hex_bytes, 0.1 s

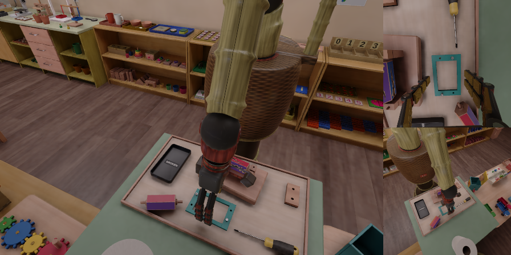R 56 563 324, -1 100 0, -45 -1 -89, 94. Camera 1312, 0 65 76, 100 0 0

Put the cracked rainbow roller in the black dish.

8107A370380281581F7CE
